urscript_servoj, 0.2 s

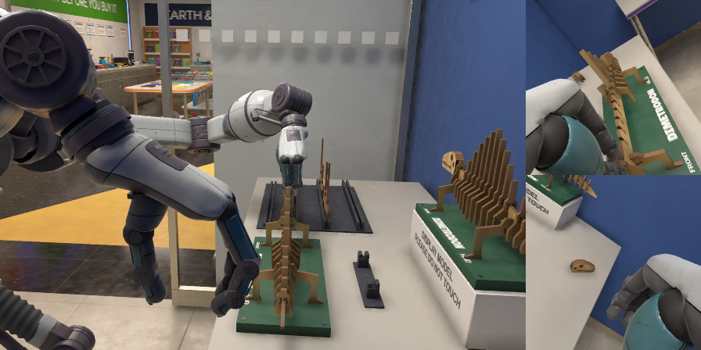R joints 124 87 -64 112 83 -79 24, 652 -519 249, 0 -1 -100, 100 0 0, 50, tips 22 23 153, 30 93 155, 6 94 154. L joints 110 45 -59 98 102 -76 -31, 750 110 145, 2 -5 -100, -15 99 -6, 0, tips 22 -46 153, 25 -68 155, 9 -56 78. Torso joints 284. Base. Camera 754 -917 489, -6 96 -28, 100 7 1
servoj([2.1567, 1.5181, -1.1094, 1.9486, 1.4491, -1.3756, 0.4275]) # right
rq_move(147) # right
set_thumb([0.022, 0.023, 0.153]) # right
set_index([0.030, 0.093, 0.155]) # right
set_middle([0.006, 0.094, 0.154]) # right
servoj([1.9272, 0.7848, -1.0252, 1.7176, 1.7773, -1.3306, -0.5452]) # left
rq_move(255) # left
set_thumb([0.022, -0.046, 0.153]) # left
set_index([0.025, -0.068, 0.155]) # left
set_middle([0.009, -0.056, 0.078]) # left
set_torso([0.284])
set_base([0.000, 0.000, 0.0000])

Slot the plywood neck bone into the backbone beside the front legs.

set_index([0.030, 0.094, 0.155]) # right
servoj([1.9175, 0.7859, -1.0259, 1.7199, 1.7716, -1.3241, -0.5487]) # left
set_thumb([0.023, -0.053, 0.151]) # left
set_index([0.026, -0.061, 0.152]) # left
